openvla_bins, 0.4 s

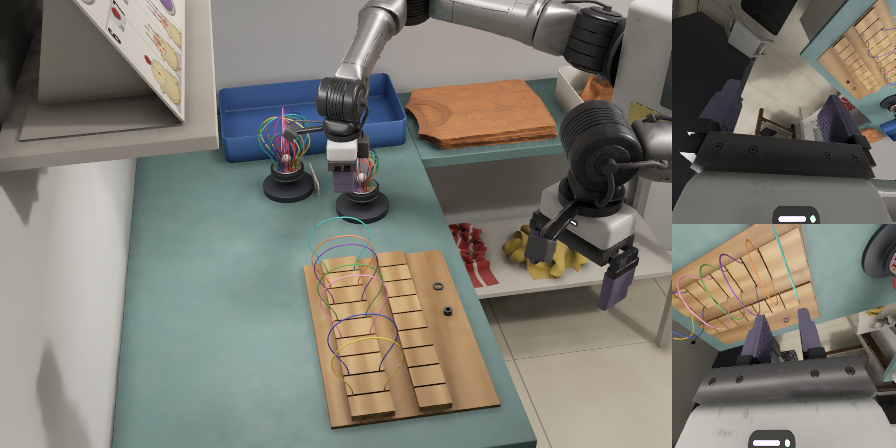R 16 -84 1610, 4 80 60, 6 -61 79, 33. L 282 55 988, 4 80 60, -60 -47 65, 94. Base. Camera 1976, -3 -80 -60

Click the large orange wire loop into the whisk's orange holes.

126 179 133 126 103 110 90 128 128 128 128 128 128 255 128 128 128
